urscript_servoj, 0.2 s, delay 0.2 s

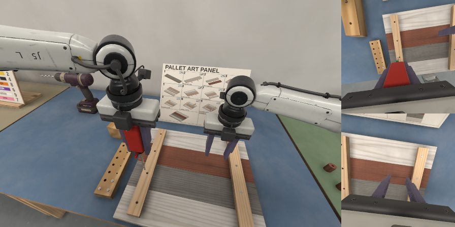R joints 83 41 -83 107 85 -93 -103, 439 -166 88, 0 0 -100, -21 -98 0, 54. L joints 117 29 -106 109 -69 80 64, 396 92 181, 0 0 -100, -20 -98 0, 42. Torso joints 317. Base. Head 0 40. Camera 155 0 516, 77 0 -64, 0 -100 0
servoj([1.4403, 0.7174, -1.4561, 1.8623, 1.4831, -1.6253, -1.7927]) # right
rq_move(147) # right
servoj([2.0356, 0.5065, -1.8504, 1.9100, -1.1990, 1.4031, 1.1143]) # left
rq_move(172) # left
set_torso([0.317])
set_base([0.000, 0.000, 0.0000])
set_head([-0.0010, 0.6987])

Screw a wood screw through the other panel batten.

servoj([1.4396, 0.7151, -1.4567, 1.8573, 1.4830, -1.6251, -1.7954]) # right
servoj([1.9951, 0.4859, -1.8751, 1.9268, -1.2466, 1.3578, 1.1470]) # left
rq_move(191) # left
set_base([0.000, 0.000, -0.0002])
set_head([-0.0023, 0.6987])
